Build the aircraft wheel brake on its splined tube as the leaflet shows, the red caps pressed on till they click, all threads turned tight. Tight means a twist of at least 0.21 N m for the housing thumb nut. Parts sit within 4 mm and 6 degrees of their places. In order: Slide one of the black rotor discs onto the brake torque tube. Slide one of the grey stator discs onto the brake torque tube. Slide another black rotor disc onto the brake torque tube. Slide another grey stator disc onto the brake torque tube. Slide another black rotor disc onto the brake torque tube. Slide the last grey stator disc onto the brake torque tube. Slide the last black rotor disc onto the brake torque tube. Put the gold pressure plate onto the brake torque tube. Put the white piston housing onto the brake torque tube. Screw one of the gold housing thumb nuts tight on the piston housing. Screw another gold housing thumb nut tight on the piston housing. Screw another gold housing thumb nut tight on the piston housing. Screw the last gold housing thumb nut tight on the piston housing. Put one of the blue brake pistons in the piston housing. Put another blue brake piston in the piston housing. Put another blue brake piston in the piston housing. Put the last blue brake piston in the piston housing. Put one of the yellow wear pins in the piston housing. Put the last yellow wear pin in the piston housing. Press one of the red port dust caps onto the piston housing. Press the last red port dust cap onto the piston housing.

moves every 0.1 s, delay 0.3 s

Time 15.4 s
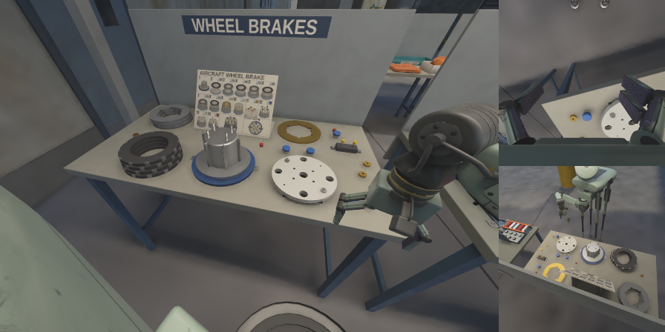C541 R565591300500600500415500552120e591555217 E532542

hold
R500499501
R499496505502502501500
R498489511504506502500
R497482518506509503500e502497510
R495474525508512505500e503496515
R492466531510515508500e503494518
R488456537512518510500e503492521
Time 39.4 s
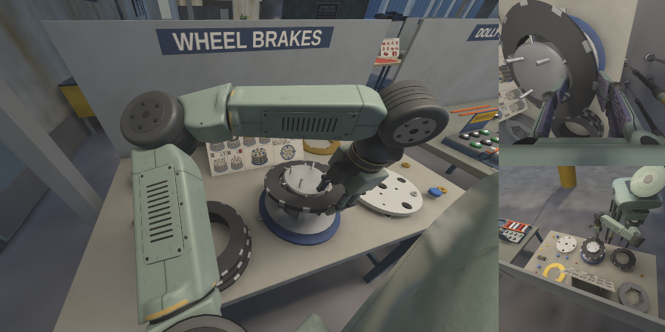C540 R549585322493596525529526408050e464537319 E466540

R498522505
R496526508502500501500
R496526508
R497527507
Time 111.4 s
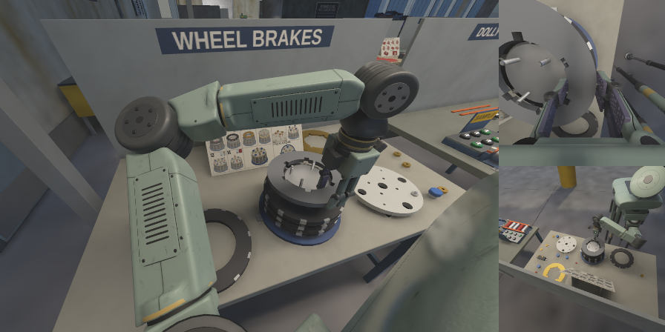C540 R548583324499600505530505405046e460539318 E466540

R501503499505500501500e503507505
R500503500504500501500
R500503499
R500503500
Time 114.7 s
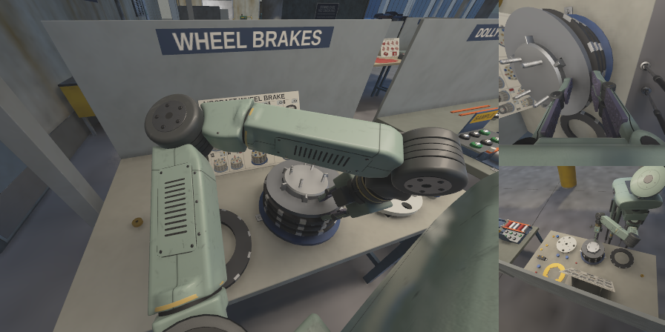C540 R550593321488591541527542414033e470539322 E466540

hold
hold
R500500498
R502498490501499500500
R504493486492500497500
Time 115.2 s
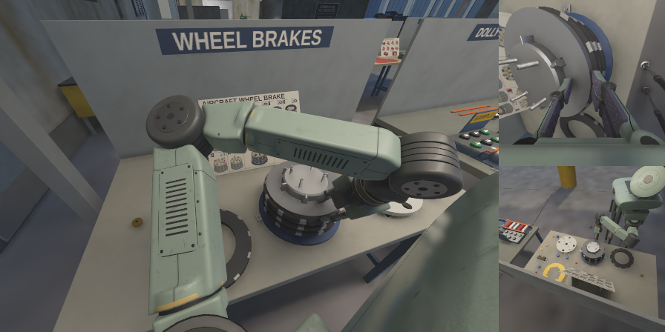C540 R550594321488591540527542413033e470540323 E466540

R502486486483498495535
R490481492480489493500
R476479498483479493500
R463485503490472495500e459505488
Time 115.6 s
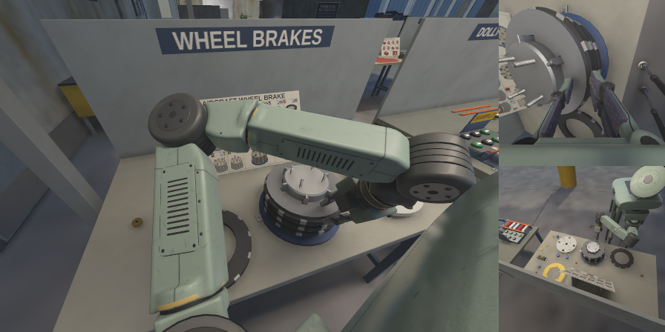C540 R551592317489592537528538412030e471540322 E466540

R455494506496468497500e455503482
R454502508498464499500e456499477
R455505508499459499500e458496473
R456506508499458499500e461496471
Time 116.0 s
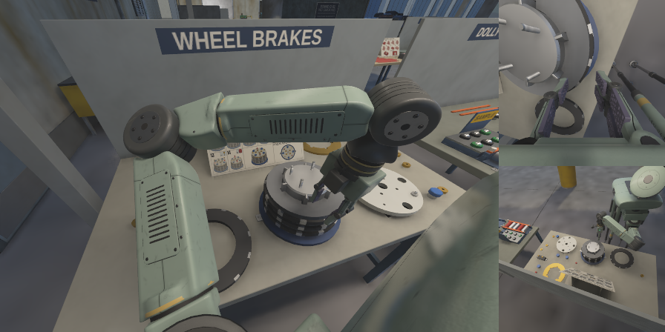C540 R541585316493599512555514417051e458543320 E466540

R455507508499458500500e461497468
R455507508499462500500e464500467
R455510507500466500500
R459525507500470500500
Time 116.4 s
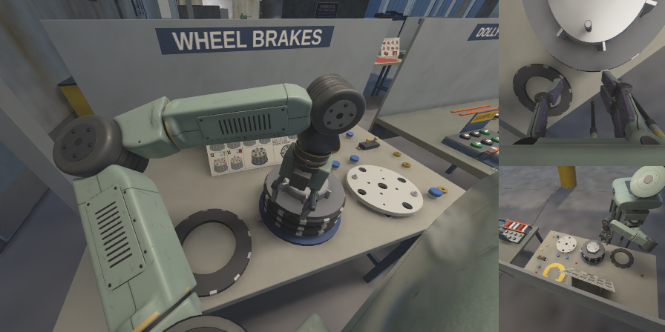C540 R522586319491599505592510462065e439543308 E466540

R465540507500473499500
R473545506500478499500
R479544504500482500500
R485534502501488500500e490515492
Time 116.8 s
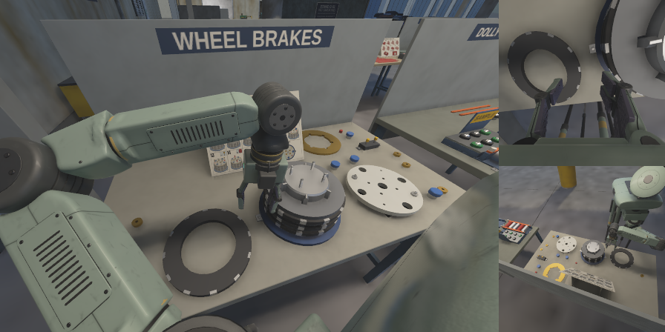C540 R502593323491600499599509514065e424545294 E466540

R491522501501493500500
R495511501501496500500
hold
hold
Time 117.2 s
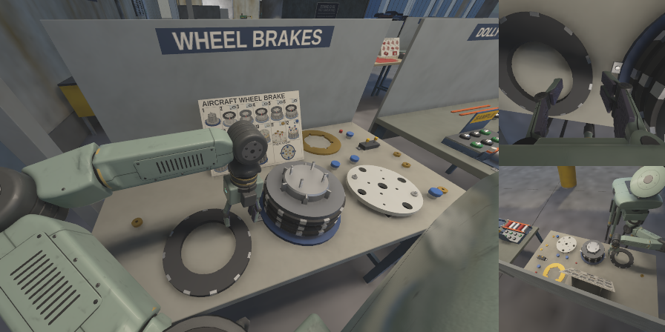C540 R493611324492600496591509540066e416552287 E466540

hold
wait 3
R504503494499505500500
R507506488499511500494
R509510485500513500500
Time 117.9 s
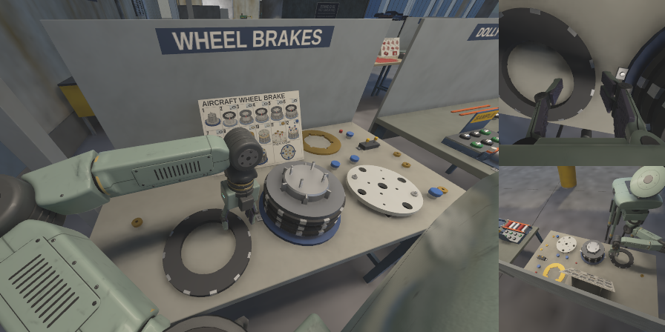C540 R491613325492600497590508544065e415553287 E466540

R508512487500512500500
R505514492500507500500
R502514498
R500509500
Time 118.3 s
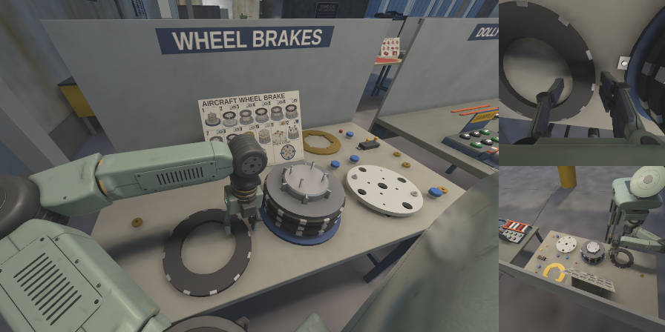C540 R494616320492600497594508532059e415555288 E466540

hold
hold
R500500500500500500473
hold
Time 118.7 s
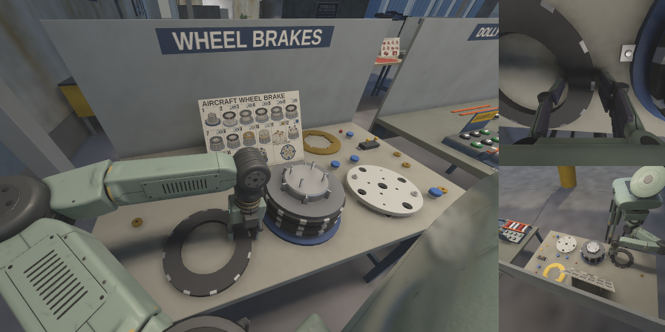C540 R495621319492600498596509526060e415557289 E466540

hold
hold
hold
hold
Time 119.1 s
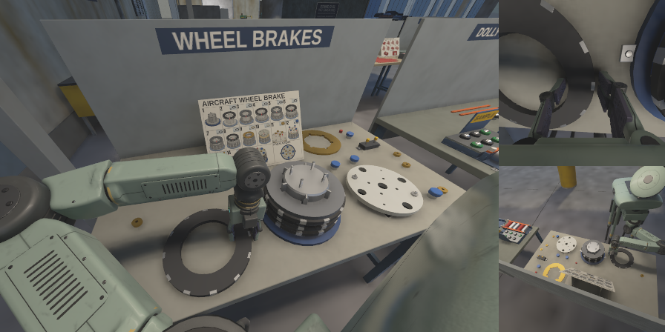C540 R495621319492600498596509526052e415557289 E466540

hold
hold
hold
R500499500
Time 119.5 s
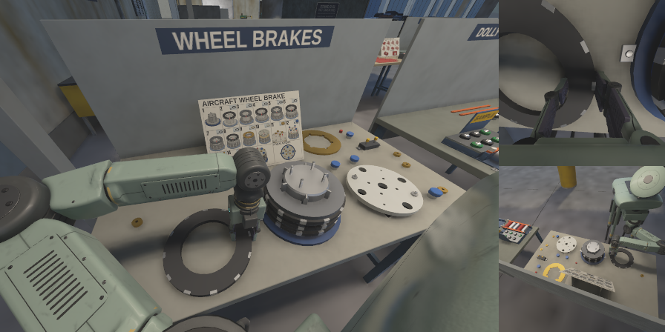C540 R495621319492600498596509526045e415557289 E466540

R500497500500500499500
R499490499501500496500
R497482499503501491500
R494472498504500486500
R492465498504500483500e476525459
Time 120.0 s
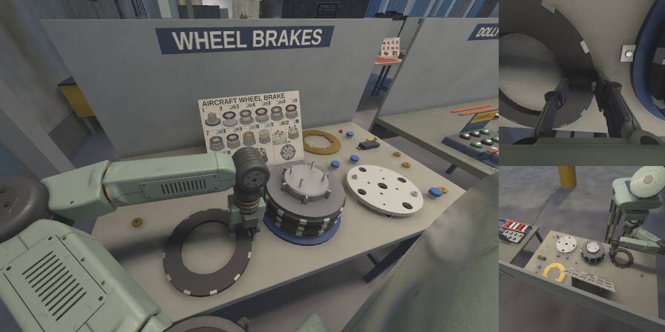C540 R495621318493600498596508526044e415557289 E466540

R490459498504500483500
R493457498503502486500
R507458500502510493500
R522460503500518499500
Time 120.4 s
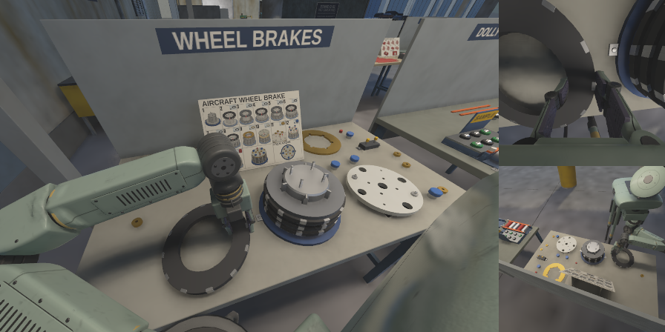C540 R492608318515599504595484525044e406564274 E466540

R533462505500524502500
R536463505500527502500
R535466504500527502500
R534466504500527501500e535483548
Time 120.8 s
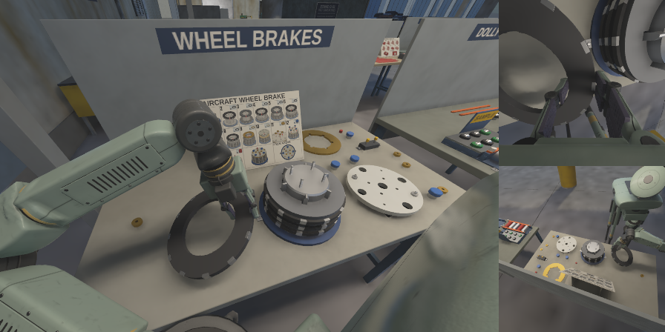C540 R497590318527596502596472507044e406565273 E466540

R532468504500526501500
R529471504501524501500
R531471504501522501500
R534472505501522502500
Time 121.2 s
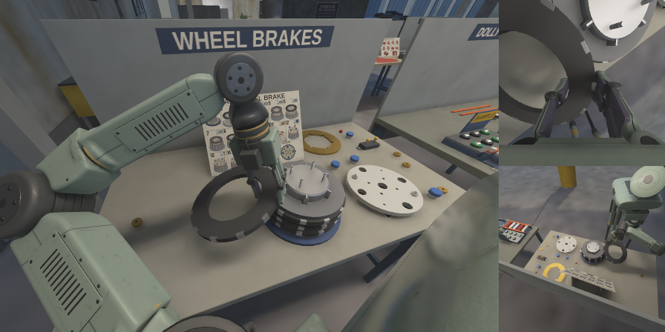C540 R512575320525596491590473467044e419557295 E466540

R536476505501524502500
R536482505501525501500
R535487505501526500500
R532492505502525501500e540486514
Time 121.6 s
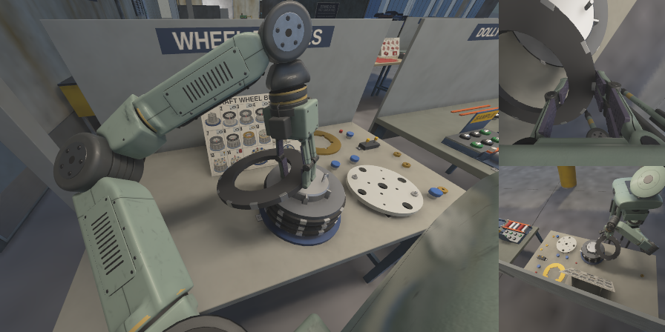C540 R527564322520596482572473437044e436550310 E466540

R530500505502523501500e535488510
R526507504502520501500e531498511
R516514503502511501500e517505508
R506516502e502506503
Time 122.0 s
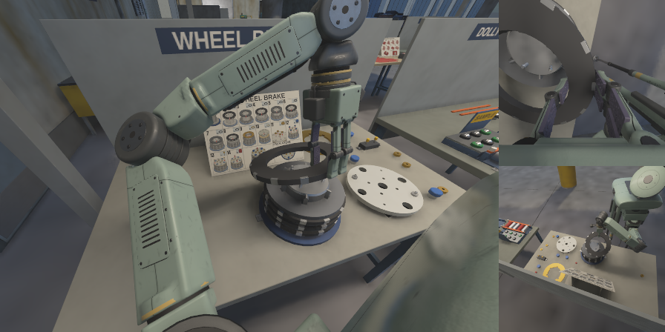C540 R542559324512596475541473413044e456546320 E466540

R501510501e497503500
Re498499499
hold
hold
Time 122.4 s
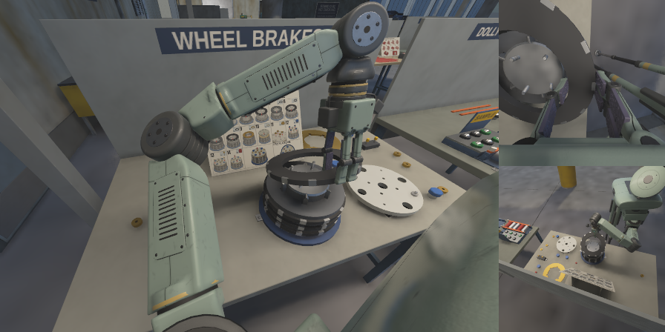C540 R548566325508596474528473408044e464547324 E466540

R499498500503500501500
hold
hold
hold
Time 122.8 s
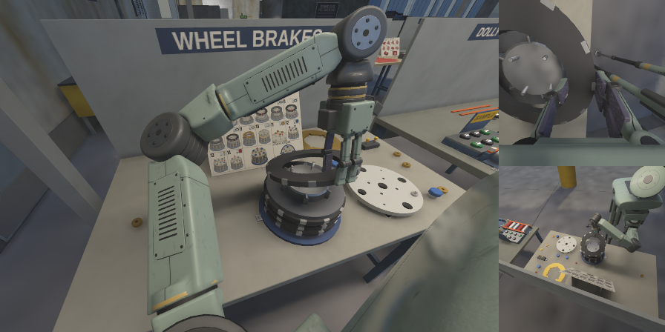C540 R548566325508596474529473408044e464548324 E466540

R500504501504500503500
R500511501505500506500
R501515499507500506500
R501516497508500505500
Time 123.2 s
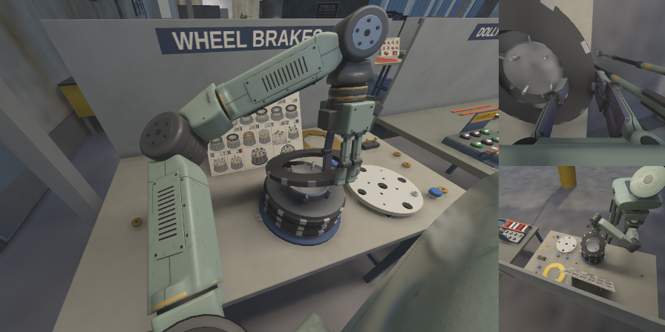C540 R548566325508597475529474408044e464548324 E466540

R501516496510500505500
R501516496511500504500
R502513496510500503500
R501510496508500503500
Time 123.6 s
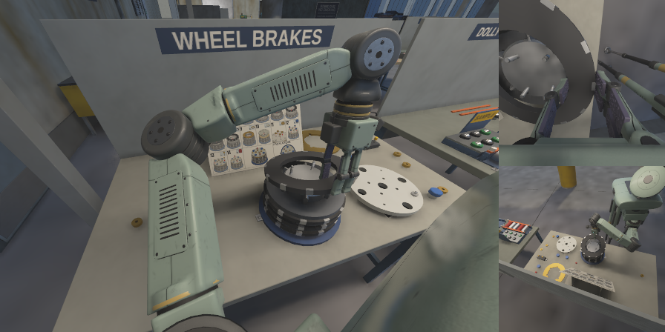C540 R548574325500599483531484406044e465547324 E466540

R500505497506500502500
R500500499
hold
hold
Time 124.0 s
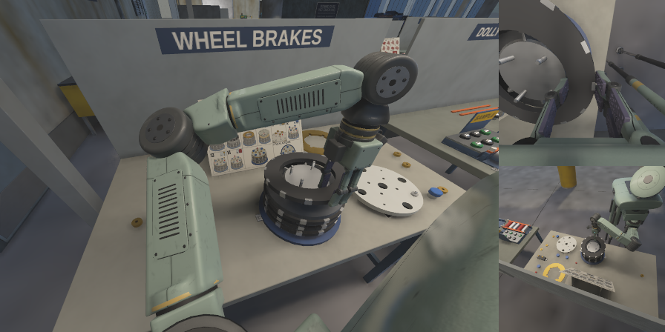C540 R549580323496600494531496405044e465545323 E466540

hold
R500500499503500501500
R501502499505500502500
R501502499505500502500
R500502499505500502500
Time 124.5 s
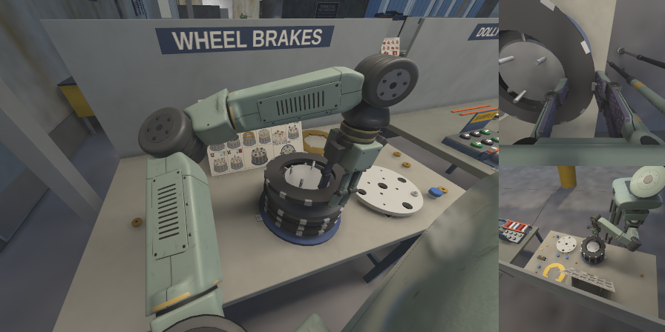C540 R549581323496600495531496405044e465545323 E466540

R500503499505500502500
R500503498505500501500
R501502498505500501500
R500502499505500502500
